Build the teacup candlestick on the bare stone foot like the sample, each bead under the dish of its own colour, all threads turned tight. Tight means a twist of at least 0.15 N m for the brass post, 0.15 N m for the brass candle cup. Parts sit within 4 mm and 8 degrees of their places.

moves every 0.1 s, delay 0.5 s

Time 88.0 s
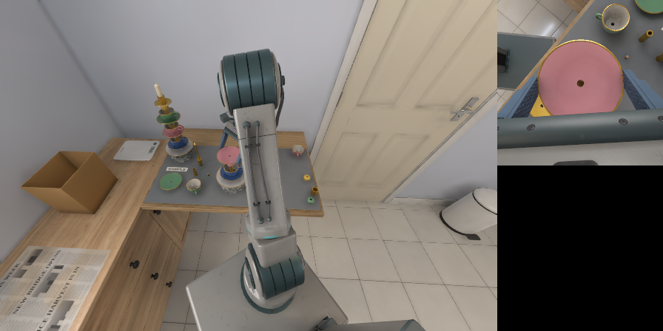C547 R482628382463587468434500575103e502532326 E469548

R501506500
R500505500
R500503500
hold
R500500500
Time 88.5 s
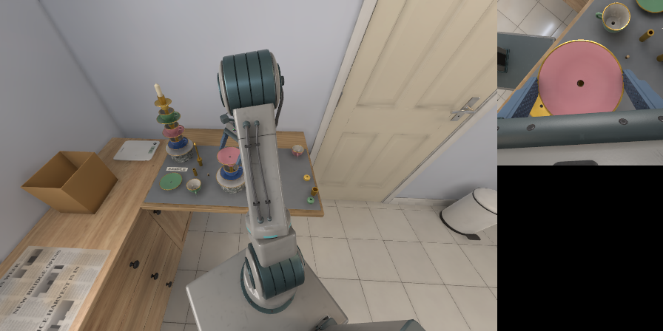C547 R482630382463587468434500575103e502532327 E469548

hold
hold
R500504500
R500508500
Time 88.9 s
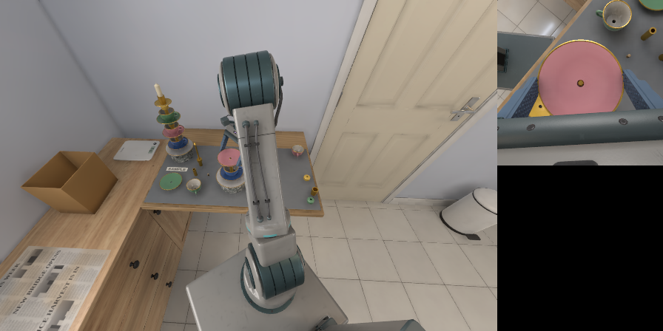C547 R482632382463587468434500575103e502533328 E469548

R500510500
R500508501
R500505500
R500502500500500500510
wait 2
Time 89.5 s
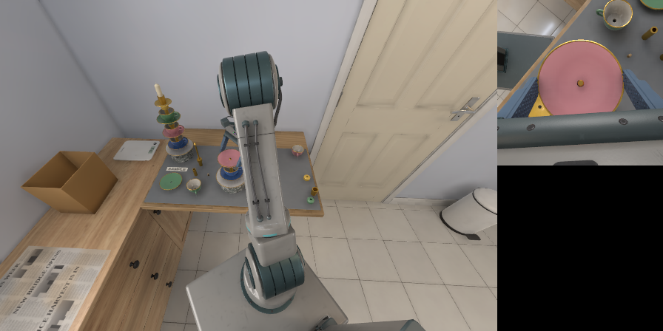C547 R482634382463587468434500575103e502534329 E469548

hold
R507491506
R515483513500501500495
R527484521500508500500
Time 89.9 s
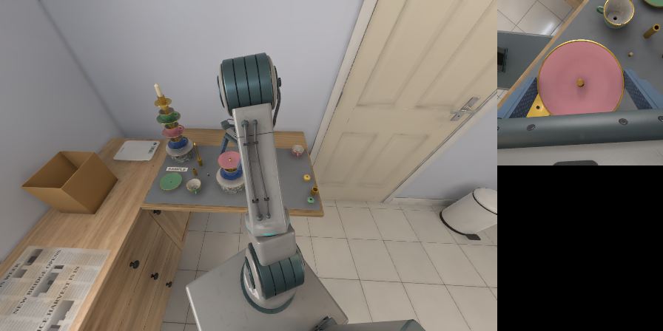C547 R482636382463587468434500575110e502534330 E469548

R537493526500515500493
R544504529500522500500
R546512529499527500493
R546516528500529500500
R547517529500529499493
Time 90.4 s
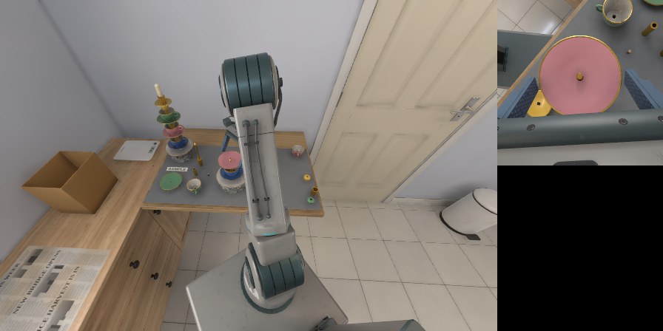C547 R485632384463587468434500575106e503534330 E469548

R548517529500529499500
R548517529500529500497
R548517528501529500500
R549517528501529499500
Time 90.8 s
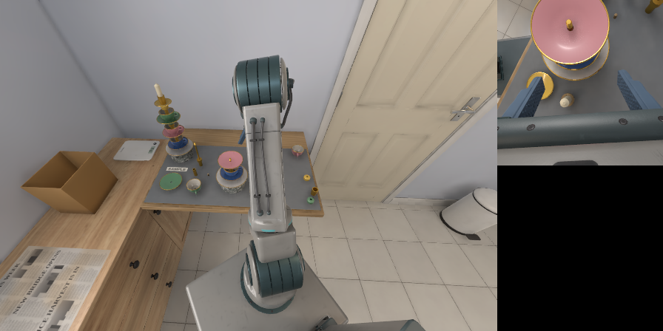C547 R501633395455587478457500590092e509537335 E469548

R549516529500528499500
R549517529500528500500
R549517529500529500500
R549517528501529499500e513520515
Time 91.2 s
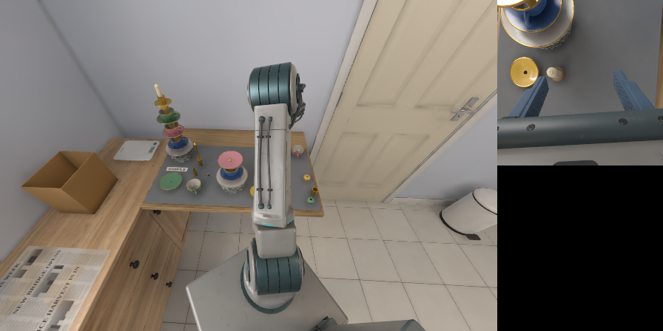C547 R520639406451587497496501600083e516542341 E469548

R549516528501529499500
R549516527500528500500
R547515526500527500500
R541515523501524500500
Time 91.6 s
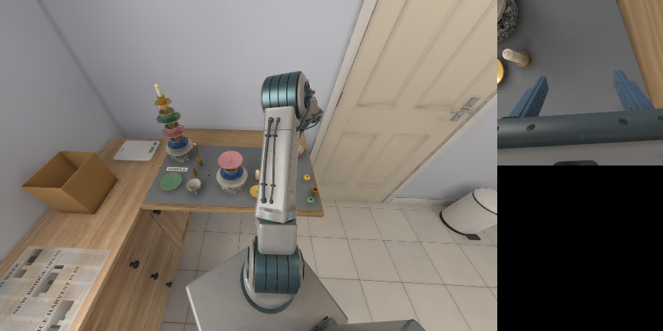C547 R539646418454587516535501594083e524549348 E469548

R526516515501516499500
R514517507500508499500
R504512502
hold
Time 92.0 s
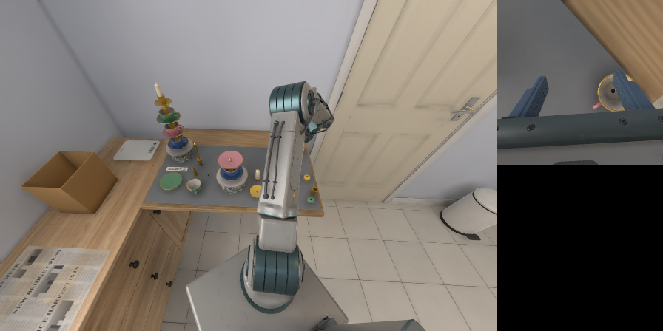C547 R561653430465587534572501569083e532559355 E469548

hold
hold
hold
R497508501501500500500
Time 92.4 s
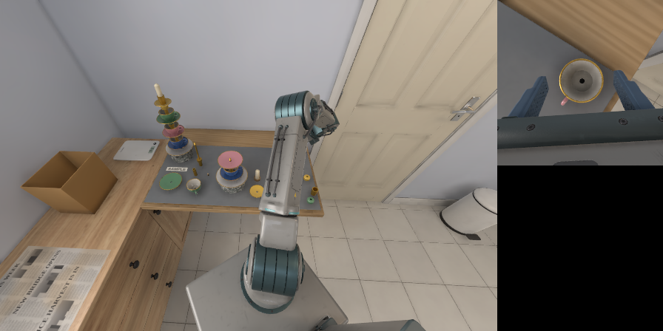C547 R571660436473587540584501554083e534565358 E469548

R496516501
R497521500
R499517500
R500511500
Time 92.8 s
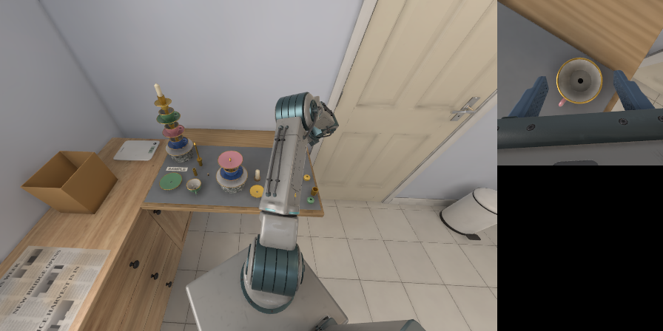C547 R571660435473587541584501554083e534565358 E469548

hold
hold
hold
R500499500500500500475
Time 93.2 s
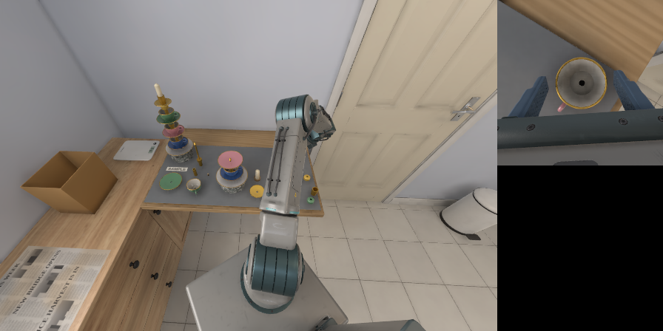C547 R570667436473587541584500554083e535568359 E469548

hold
hold
hold
hold
R500500500500500500492
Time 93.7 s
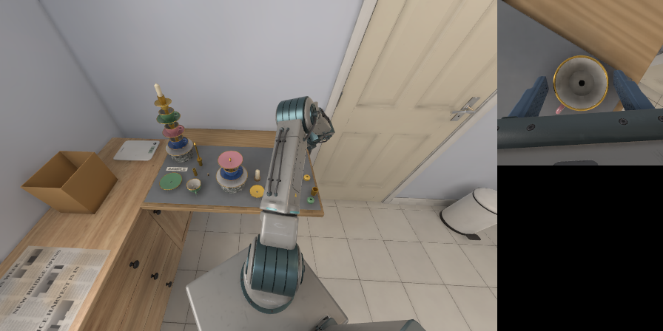C547 R570668436473587541584500554083e535569360 E469548

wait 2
R498486499
R495472497500498500500
R481461490500489500500
R467462481500479500500e484472485
R457463476500473500500
R455464473500471500500
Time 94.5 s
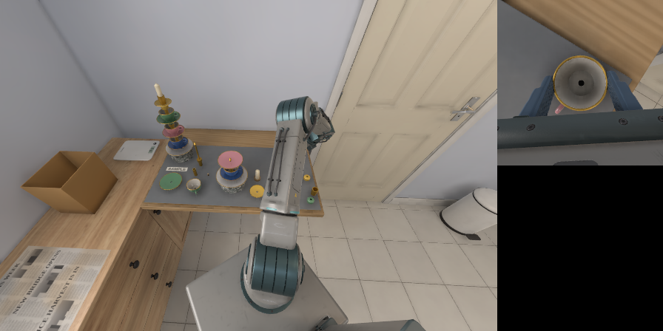C547 R570667436473587541584500554065e535568359 E469548

R454464473500471500500
R454464473500471500500
R454464473499471500500
R454466472499471501500
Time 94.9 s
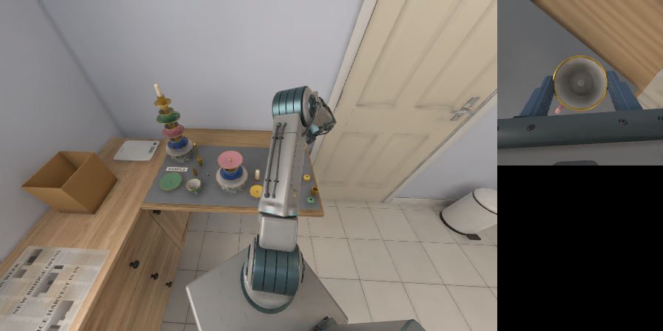C547 R561654431466587536573500569065e531560355 E469548

R453468471499471501500
R452470470500471500500
R450473470500471500500
R451476469500471500500
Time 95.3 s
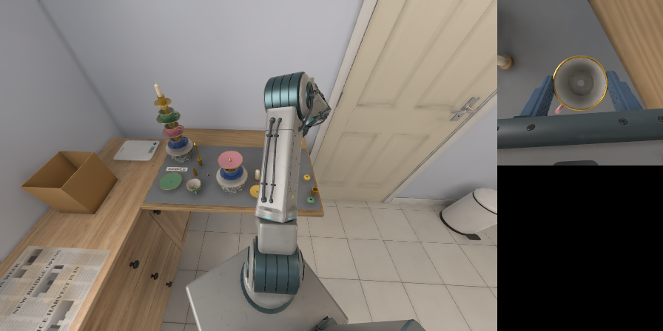C547 R541638419455587519536499593065e523546345 E469548

R450480469499471500500
R450482468499471500500
R449485467499471501500
R450486468500472501500
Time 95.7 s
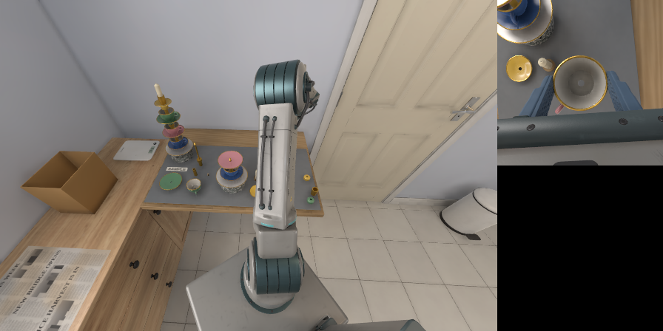C547 R525627409451587502503499600065e518540339 E469548

R451487469500473500500
R454488471500474500500
R465498477500480500500
R477509485500487500500
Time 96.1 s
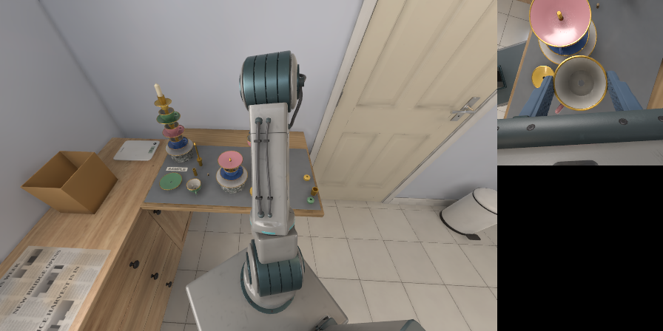C547 R505619396455588483464500593065e512533331 E469548

R489518493499494500500
R496520498
R500514500
hold
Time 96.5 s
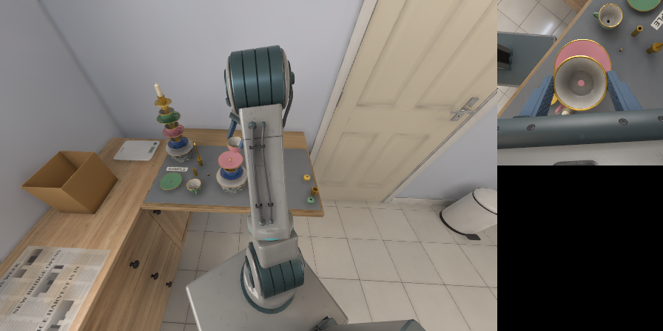C547 R485615384465588467430500572065e505530323 E469548

R501500500
hold
hold
R500501500
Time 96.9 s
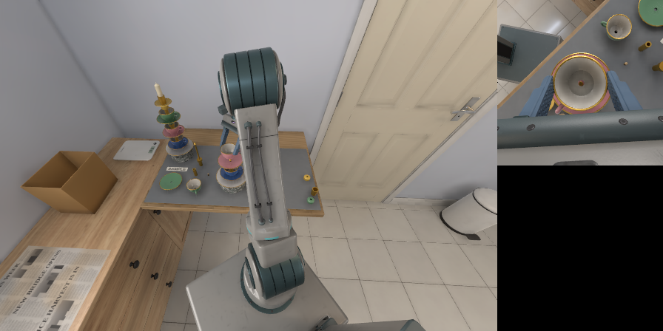C547 R482621382467587464427500568065e503531325 E469548

R500503500
R501506500
R501506500
R500506499
R500506499
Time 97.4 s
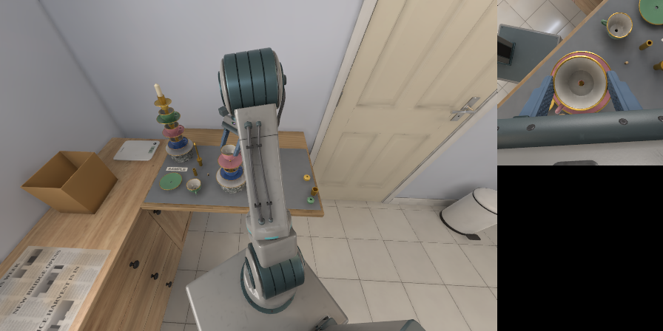C547 R482622382467587464427500568065e503531325 E469548

R500505500
hold
hold
hold
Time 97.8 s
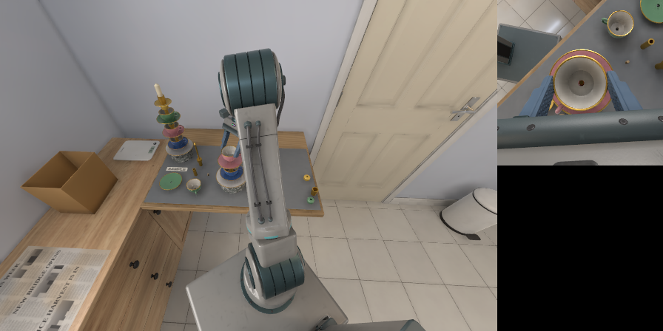C547 R482624382467587464427500568065e503532326 E469548

R500504500
R500508500
R500508499
R500503500500500500515
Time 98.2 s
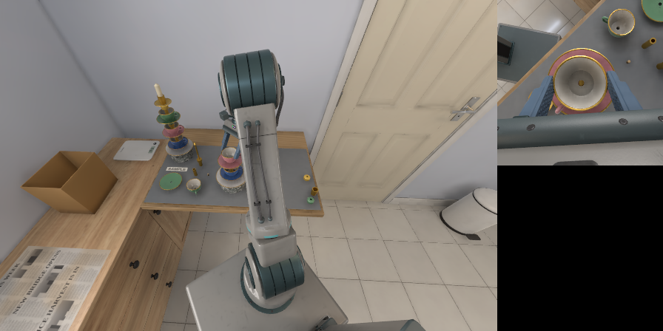C547 R482626382467587464427500568065e502532327 E469548

hold
hold
hold
hold
hold
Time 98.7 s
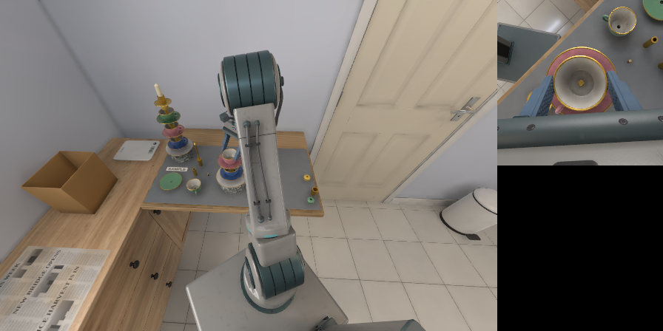C547 R482628382467587464427500568065e502533327 E469548

R498487501
R495476503501497500487
R489478507504488499500
R482490512507478498480
R476499517508472497500
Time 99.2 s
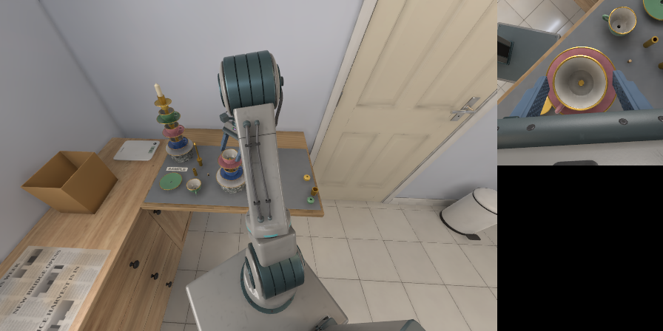C547 R482628382467587464427500568080e502533328 E469548

R474501518509470497487
R474502518509470497500
R473502519509470497486
R473502520509470497500
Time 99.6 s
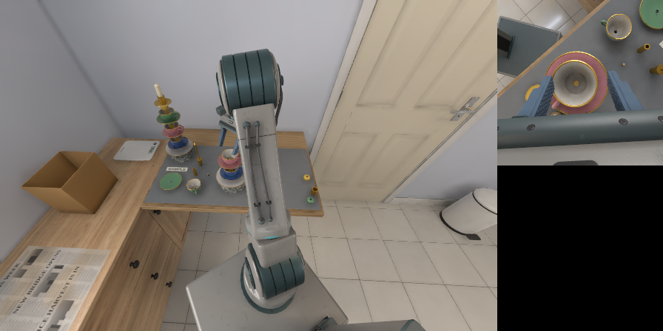C547 R479621384471589464420499560054e502532326 E469548

R473502521509470498500
R473502521509470501500
R472502521509471503500
R472501520509471504500
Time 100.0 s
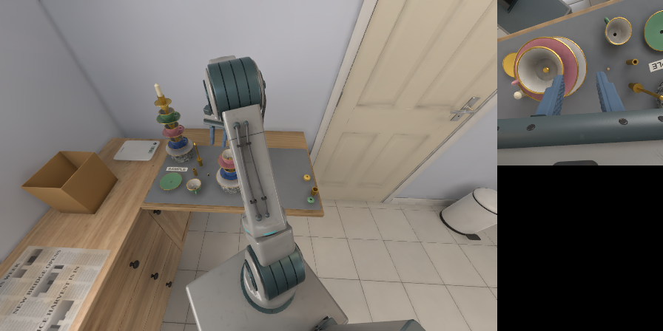C547 R469621391490594467403497523027e495536330 E469548

R471501520509471505500
R470501521509470505500
R471502521508471505500
R473503519508472505500
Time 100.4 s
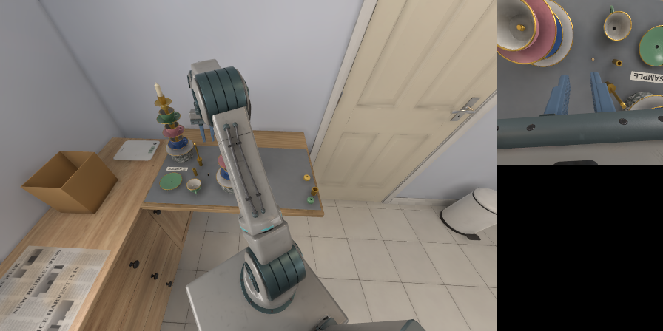C547 R459622400503597477402498481026e488541334 E469548

R477505515507475504500
R484511511505483503500
R490518506503492502500
R496523503
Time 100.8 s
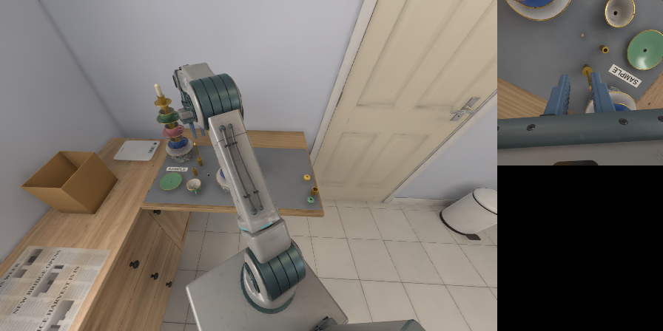C547 R445622409503600492421498439026e483547338 E469548

R499521501
R500513500500500500500
R501506500
hold
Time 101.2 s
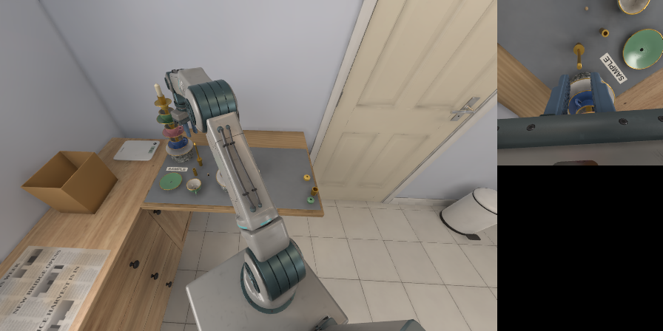C547 R439625414500600499438499421026e482549340 E469548

hold
hold
R500510500
R501520500
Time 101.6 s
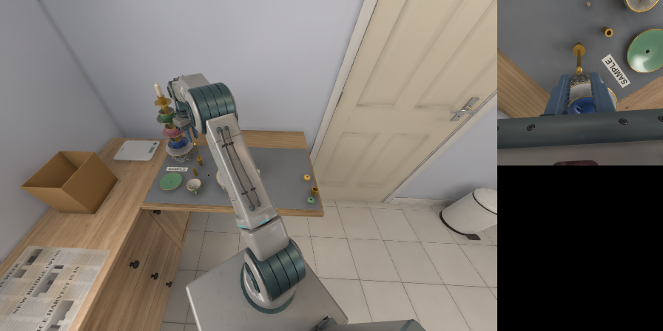C547 R438632414500600500439500421026e481551342 E469548

R501526500500501499500
R501522500
R501520499
R501519500
R501518500
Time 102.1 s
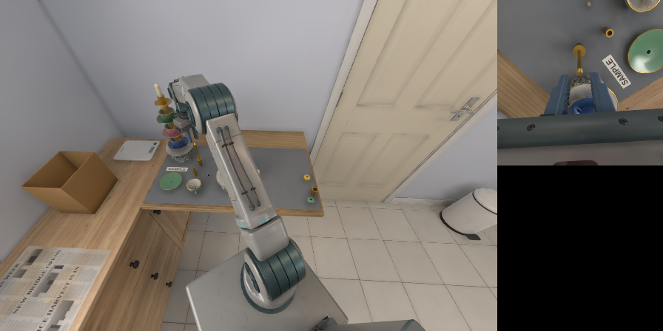C547 R438635415500600500439500421026e481552342 E469548

R500517500
R500511500
R500504500
hold
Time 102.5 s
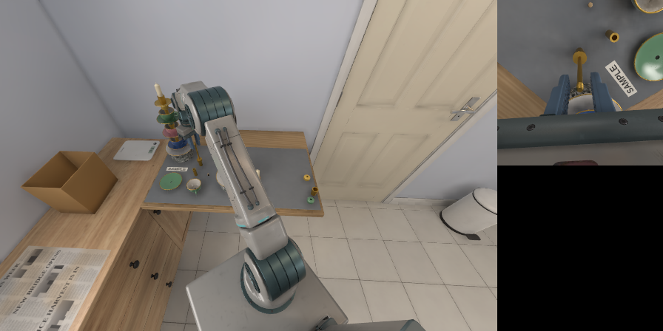C547 R438644414501600500438500421026e479554344 E469548

R500499500500500500474
R500500500
hold
hold
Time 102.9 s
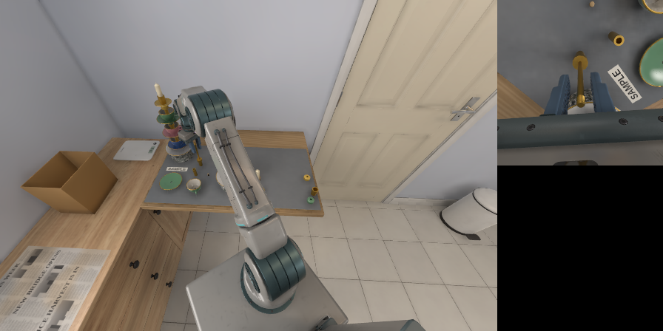C547 R438650414501600500438500421026e479557345 E469548

hold
hold
R500489500e499495495
R501476499
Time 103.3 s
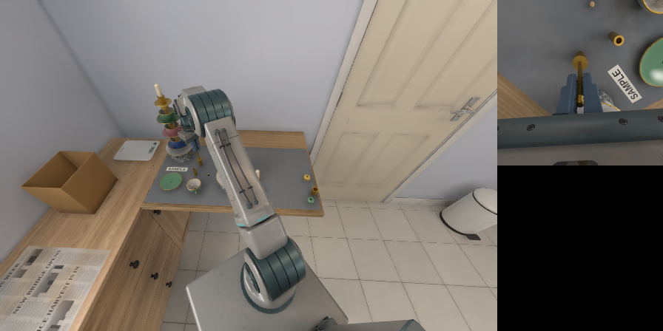C547 R438649415501600500438500421007e479557345 E469548

R505463496
R512458493500499501500
R517456490500495501500
R518457488500489500500
R517463487500481500500
R517468488500474500500
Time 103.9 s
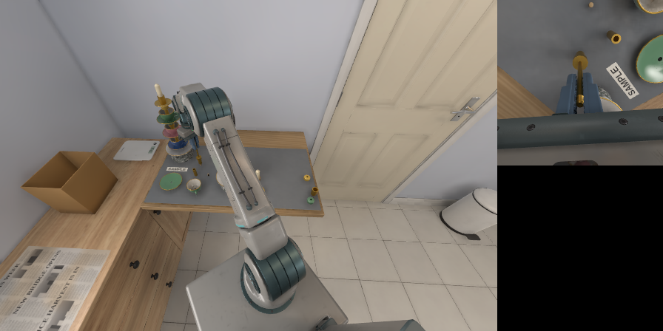C547 R439644414501600500438500421007e479555344 E469548

R518471488500470500500
R517472487500469500500
R516472487500469500500
R517472487500469500500
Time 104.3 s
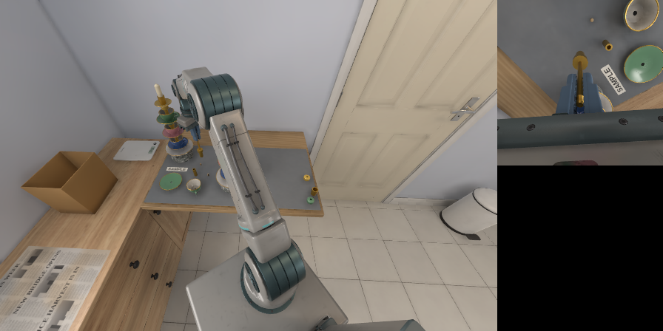C547 R445627410500600500447500415007e484545337 E469548

R518472487500469501500
R518472487500469501500
R519474486500469500500
R519476486500469500500
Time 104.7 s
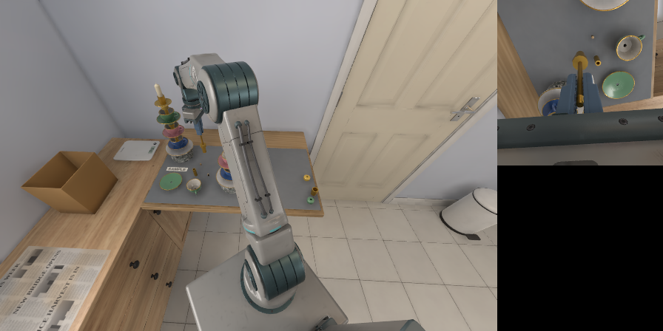C547 R452615405500600500485500401007e492537331 E469548

R521479484500469500500
R522481483500469500500
R524484482500469500500
R525486482500469500500
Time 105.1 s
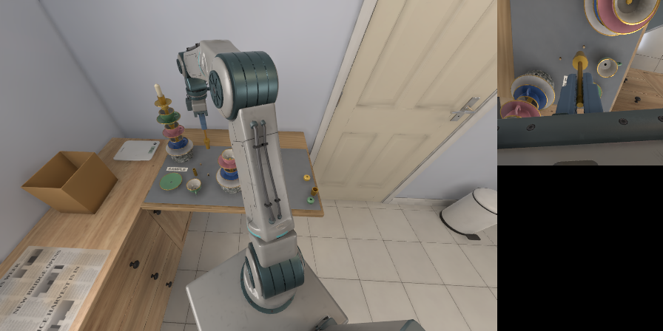C547 R459604399499600500527500404007e499531325 E469548

R526489481500469500500
R527490480500469500500
R525491481500471501500
R522494484500474501500
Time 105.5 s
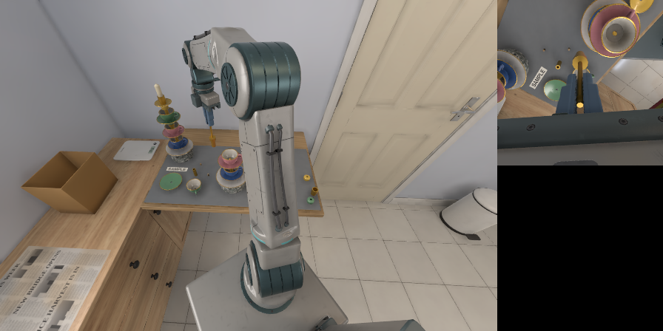C547 R467596393500600500565500424007e505526317 E469548

R515503489500483500500
R508510494500491499500
R502509498
R501504500
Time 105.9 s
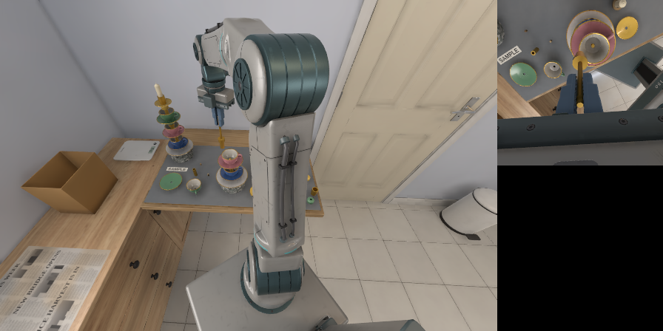C547 R479592384500600500593500462007e511521304 E469548

hold
hold
hold
R500507502
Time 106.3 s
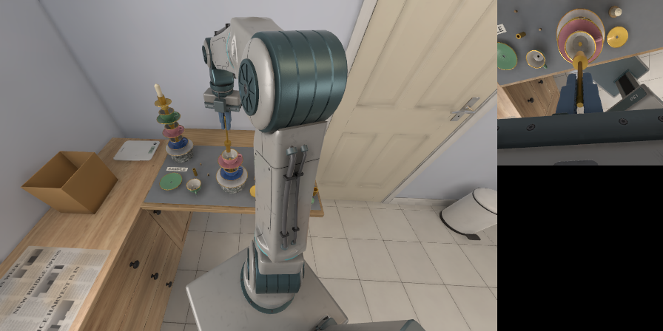C547 R483594381500600500598500478007e513520300 E469548

R501515504
R501521505
R501520505
R500516503
R500512501
R500507500
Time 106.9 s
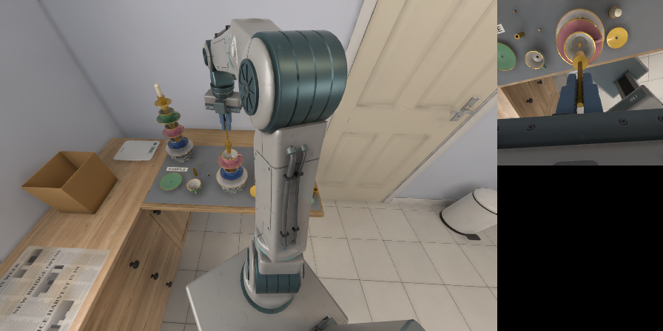C547 R483596381500600500598500478007e512520302 E469548

hold
hold
hold
R500501500
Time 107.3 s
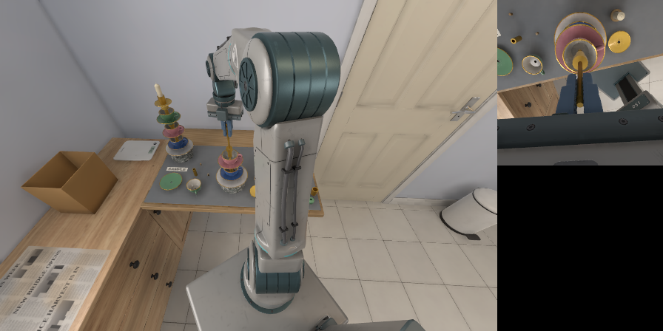C547 R483603383500600500598499478007e512521304 E469548

R501503499
R501504499
R501505499
R500506500
R500506500
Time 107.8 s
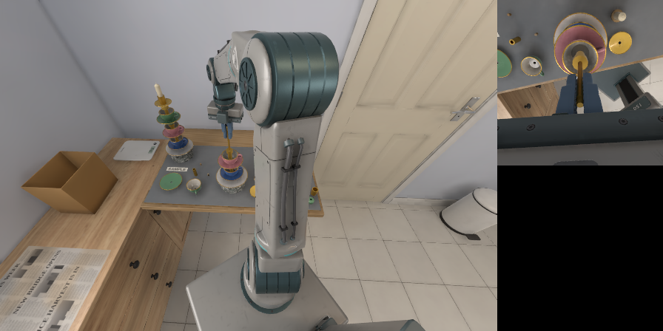C547 R483605383500600500598500478007e512521305 E469548

R500499500
hold
hold
R501499500
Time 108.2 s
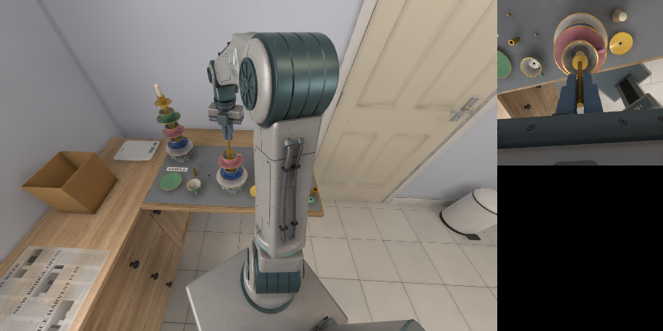C547 R483607383500600500598500478007e513521305 E469548

hold
hold
R501499500499524500500
R501499501499547500500
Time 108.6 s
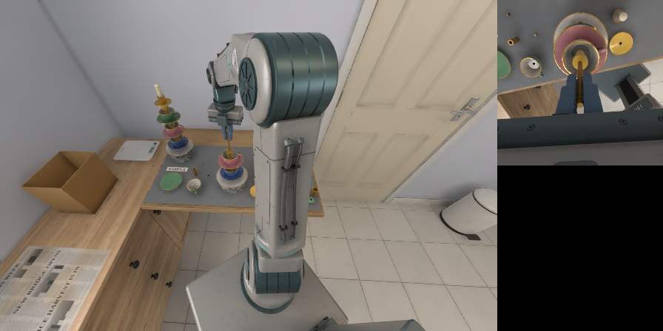C547 R483607383501600500598499478007e512521305 E469548

R501499501499560500500
R501499501499562500500
R501499500499562500500
R501499500499562500500
R501499501499562500500
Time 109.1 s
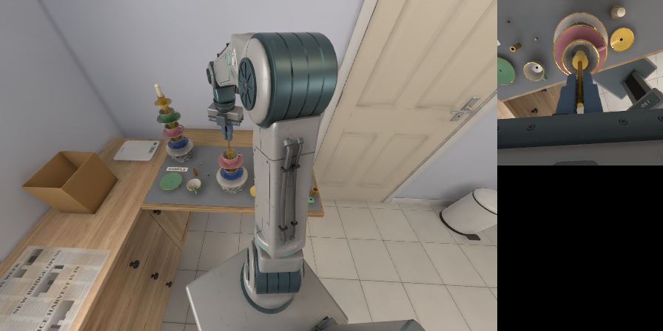C547 R483607383501600500592500460007e512521305 E469548

R501499501499562500500
R501499501499562500500
R501500501499562500500
R501500501499562500500
